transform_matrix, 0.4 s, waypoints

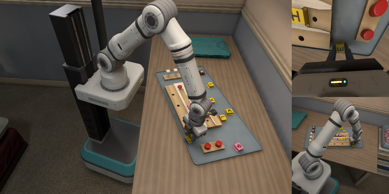R 537 -152 35, 0 0 -100, 75 -66 0, 27. Base. Camera 512 -708 826, -25 66 -71, 93 36 1
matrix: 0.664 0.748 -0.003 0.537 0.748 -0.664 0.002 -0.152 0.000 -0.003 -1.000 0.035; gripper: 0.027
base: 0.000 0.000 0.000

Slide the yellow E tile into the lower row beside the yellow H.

matrix: 0.954 0.298 -0.001 0.552 0.298 -0.954 0.001 -0.135 -0.001 -0.001 -1.000 0.070; gripper: 0.020
base: 0.001 0.000 0.000
